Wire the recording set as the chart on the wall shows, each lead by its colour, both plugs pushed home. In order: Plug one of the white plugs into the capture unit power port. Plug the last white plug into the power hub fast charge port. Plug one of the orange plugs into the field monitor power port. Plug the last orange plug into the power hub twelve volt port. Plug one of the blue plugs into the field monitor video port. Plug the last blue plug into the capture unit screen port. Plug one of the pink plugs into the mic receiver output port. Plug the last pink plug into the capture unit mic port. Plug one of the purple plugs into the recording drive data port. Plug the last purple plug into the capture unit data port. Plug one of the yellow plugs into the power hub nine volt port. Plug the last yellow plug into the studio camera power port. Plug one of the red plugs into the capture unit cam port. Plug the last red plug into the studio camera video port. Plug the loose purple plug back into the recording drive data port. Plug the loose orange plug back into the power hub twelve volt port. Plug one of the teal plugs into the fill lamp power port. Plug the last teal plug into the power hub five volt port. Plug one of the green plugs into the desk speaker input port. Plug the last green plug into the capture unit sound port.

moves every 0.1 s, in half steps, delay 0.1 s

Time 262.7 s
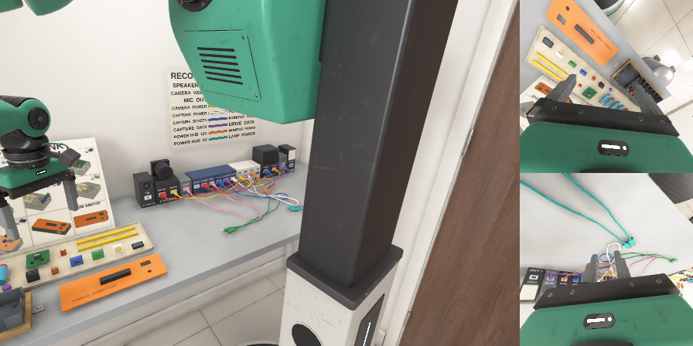C522 R559616503451587510480500402030e624483500 L397587378500600500463500407110e389510288

R459510480498466501500
R464508483498470501500e488520508
R470506486500474500500e480518517
R472506489501476502500e476512518
R469508485500472500500e477518517
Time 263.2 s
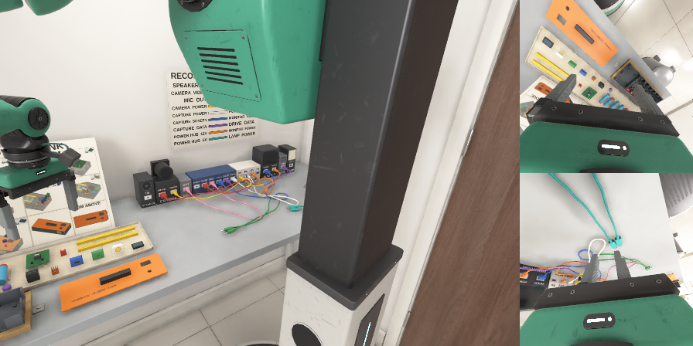C522 R549619499450586495509500400030e621489501 L397587378500600500463500407110e389510288

R463510481500468500500e476524515
R463510481500466500500e479524513
R463510481500466500500
R477506488500476500500
hold
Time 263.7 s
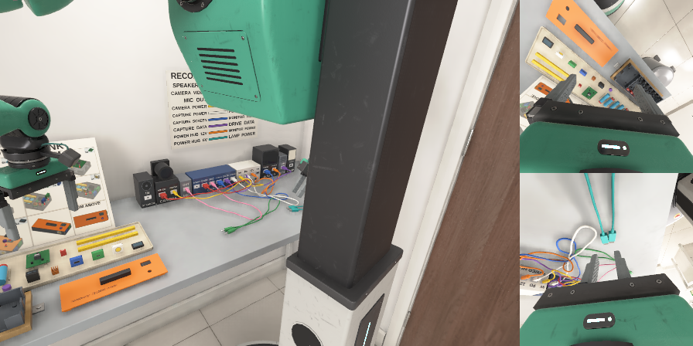C522 R539622494453586481539500408030e615495505 L397587378500600500463500407110e389510288

R500498497
hold
hold
R523510509500502500482
R543526516500504500500
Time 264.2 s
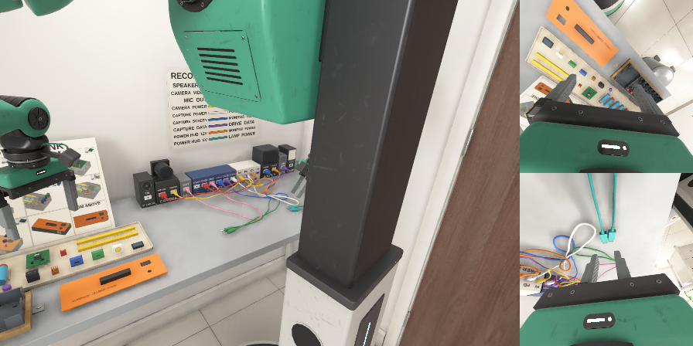C522 R539622494454586480540500408030e614496505 L397587378500600500463500407110e389510288

R534544513500506500500
R518556506501506502500
R507550502
R503536500
R502518499
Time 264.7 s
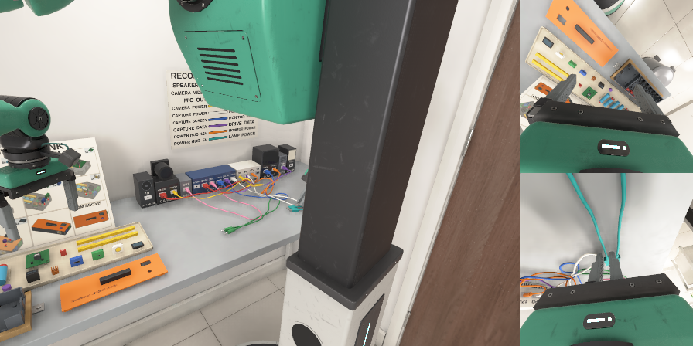C522 R545634497452586482536500407012e616504500 L397587378500600500463500407110e389510288

hold
hold
R502502499499500498488
hold
hold
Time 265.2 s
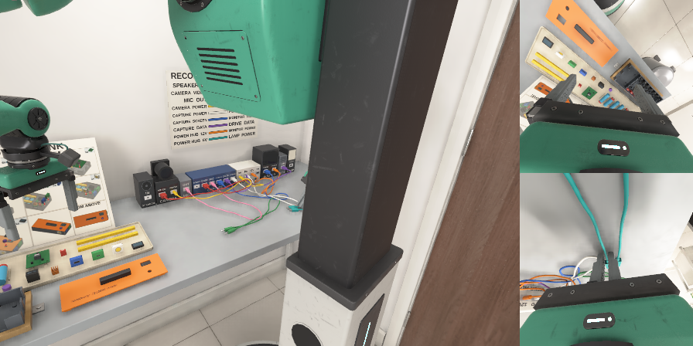C522 R545635497453586482536500407003e615506500 L397587378500600500463500407110e389510288

hold
hold
R500502494500500500500
R500492494500502500500
R502472496500504500500
R504444505500506500500
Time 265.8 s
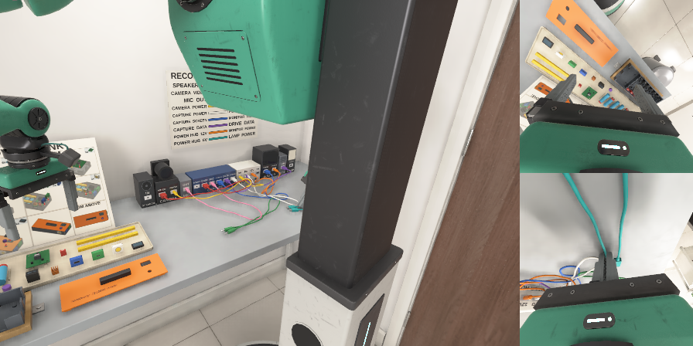C522 R545635497453586482536500407002e615506500 L397587378500600500463500407110e389510288

R508422509500510500500
R527428522500512500500
R550454544500512500500
R563484559498512501500
R569510565500512500500
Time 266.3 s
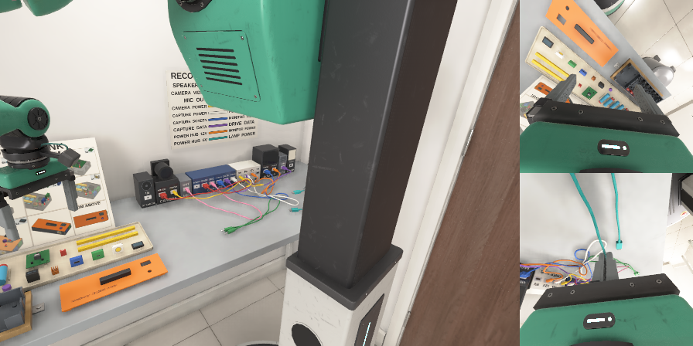C522 R552619503452587487527500404002e620489501 L397587378500600500463500407110e389510288

R555536553501512502500
R530560529501512502500
R512566508502510499500
R503552500502508499500
R500532497502504499514
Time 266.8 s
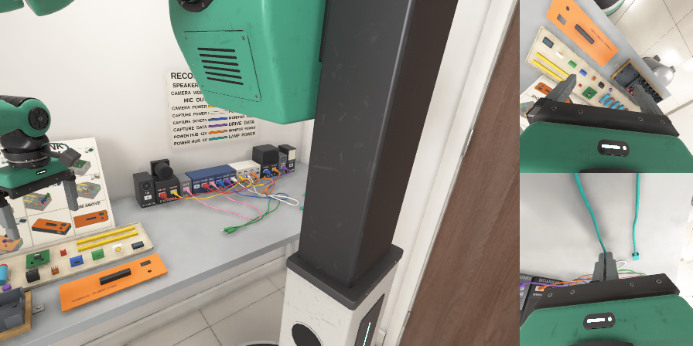C522 R563631514450586492516500401003e622498498 L397587378500600500463500407110e389510288

R500512497
hold
hold
R499488498
R496470498
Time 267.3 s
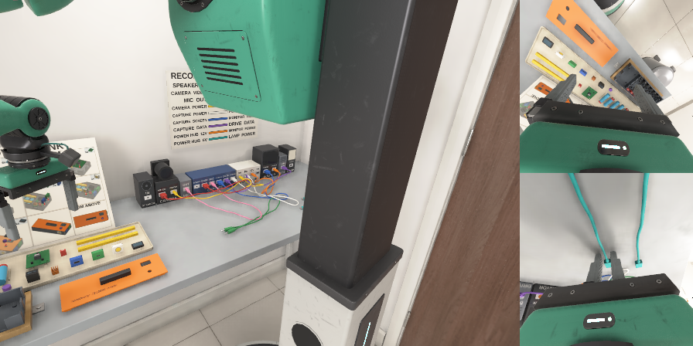C522 R563635514450586493515501401017e621502496 L397587378500600500463500407110e389510288

R489456496500500500514
R478450495
R471456493
R469466495
R476480497
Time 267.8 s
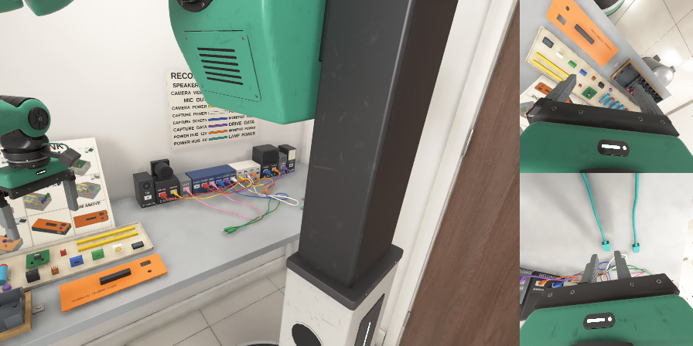C522 R558625514450587493515501401031e621493500 L397587378500600500463500407110e389510288

R490490498
hold
hold
hold
R500522497500498500500
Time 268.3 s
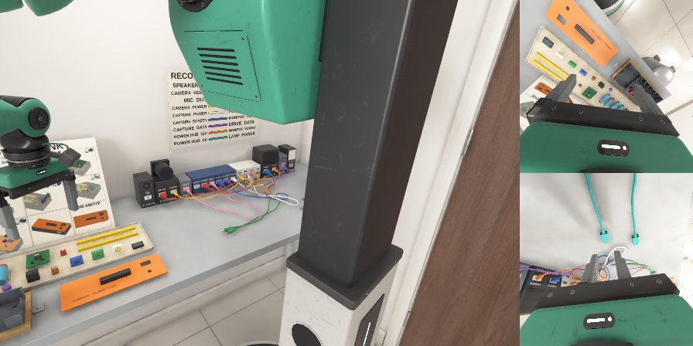C522 R555622513450586493515500401031e621491501 L397587378500600500463500407110e389510288

R499544496500496500500
R497552497500494500500
R502548499
R502538496500498500500
R500526497
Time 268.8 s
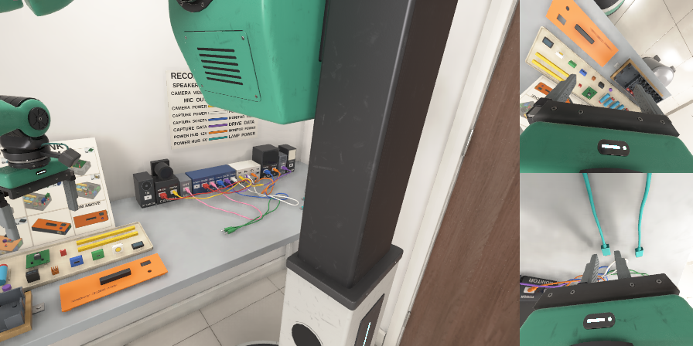C522 R555633513450586491518500402031e618501499 L397587378500600500463500407110e389510288

R502512499
hold
R502504499500500500470
hold
hold
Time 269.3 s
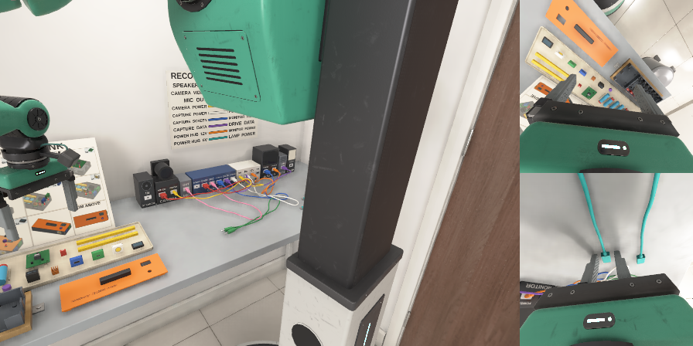C522 R555635513450586491519501402026e618504498 L397587378500600500463500407110e389510288

hold
hold
hold
R503488497
R504468499500502500500
R505444503500512500500
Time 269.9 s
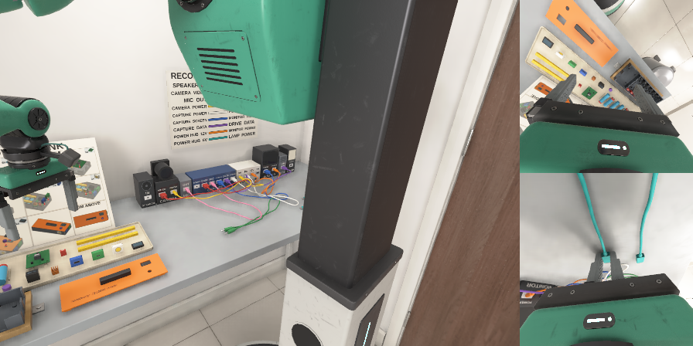C522 R555634513450586491518500402015e618504499 L397587378500600500463500407110e389510288

R506432508500522500500
R505434525500530500500
R502446546500534500500
R499466561500534500500
R497484571501534502500
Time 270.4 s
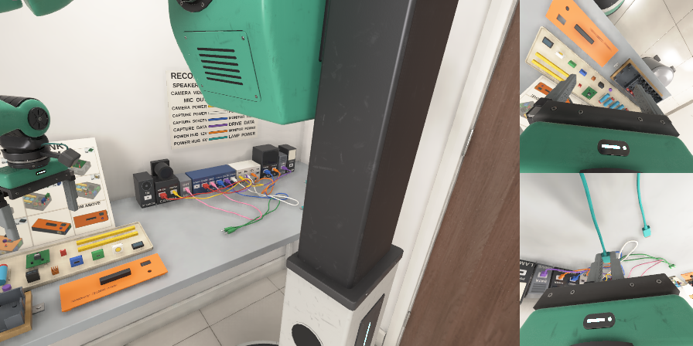C522 R557618521450587503493500400015e622489500 L397587378500600500463500407110e389510288

R497494576501536502500
R497498574500536500500
R497498574500534500500
R497498571500534500500
R498498565502532499500
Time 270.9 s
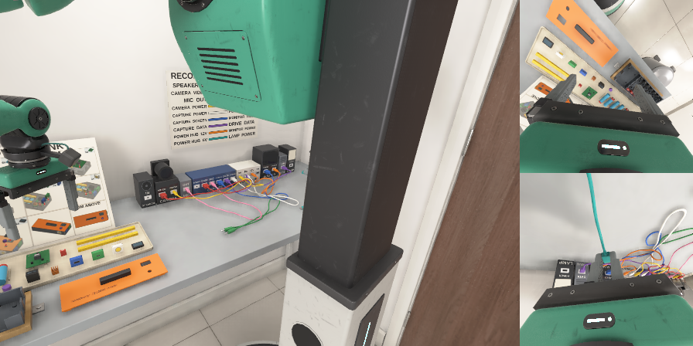C522 R555617542453586519461499408015e619489503 L397587378500600500463500407110e389510288

R499496564502530499500
R499498564500532500500
R497498568500534500500
R497502574502534499500
R494508573502534499500
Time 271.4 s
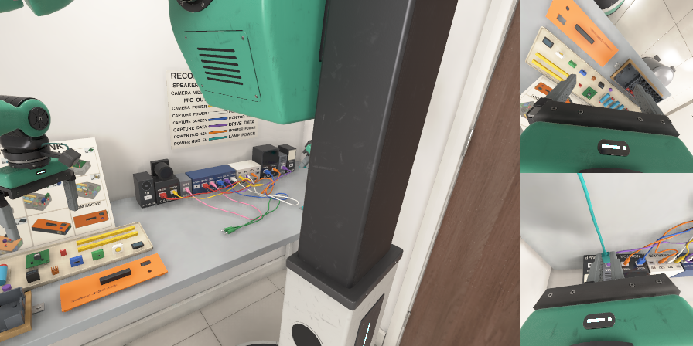C522 R554617561462586532434499425015e610489510 L397587378500600500463500407110e389510288

R490520566502532499500
R487530556502524499500
R485534541500514500500
R487532524
R492520512
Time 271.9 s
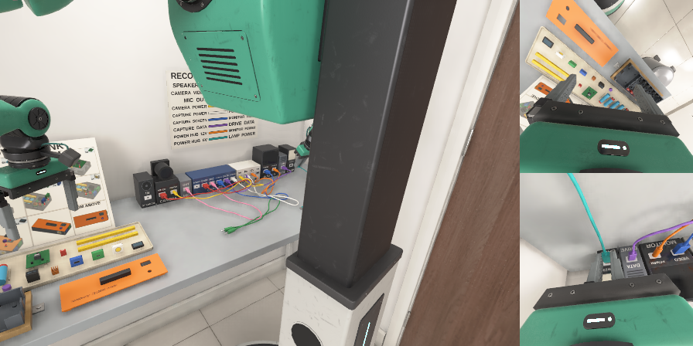C522 R550625577470587540420499441015e596496517 L397587378500600500463500407110e389510288

R497508503
hold
hold
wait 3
R500496497
hold
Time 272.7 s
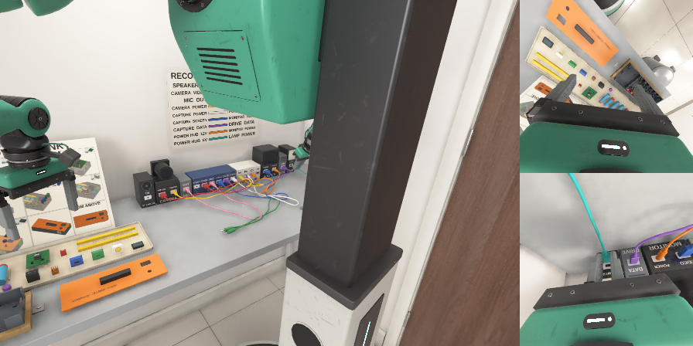C522 R550627578470587540420499441015e594499517 L397587378500600500463500407110e389510287

R502496499
hold
hold
R495498504
R492496509
R492496512
